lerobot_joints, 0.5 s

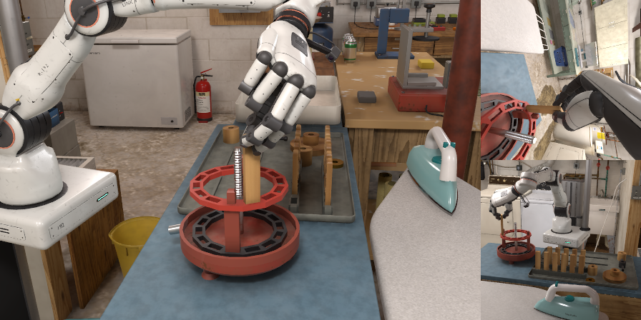R joints -7 37 55 -91 117 7, 685 -114 271, -47 -39 -80, 60 -80 4, 7, tips 22 51 176, 34 78 178, 9 80 178, -14 61 80, -31 59 72. Torso joints 510. Base. Camera 941 -816 538, -34 86 -38, 93 36 -2
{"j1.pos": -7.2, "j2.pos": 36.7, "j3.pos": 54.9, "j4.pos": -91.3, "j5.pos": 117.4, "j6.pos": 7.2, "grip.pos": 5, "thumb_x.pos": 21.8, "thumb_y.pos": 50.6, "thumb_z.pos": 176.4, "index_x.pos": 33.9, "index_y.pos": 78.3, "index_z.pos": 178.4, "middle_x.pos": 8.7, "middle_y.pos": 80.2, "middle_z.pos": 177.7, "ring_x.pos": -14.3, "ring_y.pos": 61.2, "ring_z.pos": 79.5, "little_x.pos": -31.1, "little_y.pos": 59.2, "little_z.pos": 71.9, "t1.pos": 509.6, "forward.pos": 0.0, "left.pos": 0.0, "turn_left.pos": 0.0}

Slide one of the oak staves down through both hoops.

{"j1.pos": -7.1, "j2.pos": 36.7, "j3.pos": 58.6, "j4.pos": -89.2, "j5.pos": 113.9, "j6.pos": 11.9, "grip.pos": 0, "thumb_x.pos": 23.5, "thumb_y.pos": 62.6, "thumb_z.pos": 172.6, "index_x.pos": 32.4, "index_y.pos": 71.3, "index_z.pos": 175.9, "middle_x.pos": 8.1, "middle_y.pos": 74.8, "middle_z.pos": 176.1, "ring_x.pos": -14.5, "ring_y.pos": 61.5, "ring_z.pos": 79.2, "little_x.pos": -30.3, "little_y.pos": 58.8, "little_z.pos": 72.4, "t1.pos": 509.6, "forward.pos": 0.1, "left.pos": 0.1, "turn_left.pos": 0.0}
